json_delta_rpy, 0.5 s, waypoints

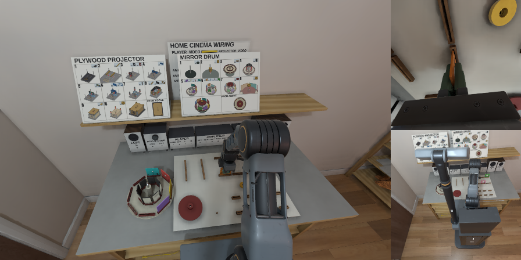R 497 -58 52, 1 0 -100, -100 -1 -1, 2. Base. Head -6 39. Camera 25 158 740, 77 -8 -63, -10 -100 0

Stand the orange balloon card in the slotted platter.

{"arm": {"position": {"x": -8.4, "y": 172.5, "z": 82.0}, "rotation": {"roll": 1.6, "pitch": 1.0, "yaw": 17.8}, "grip": 0.00}, "base": {"forward": 0.2, "left": 0.0, "turn_left": 0.0}}
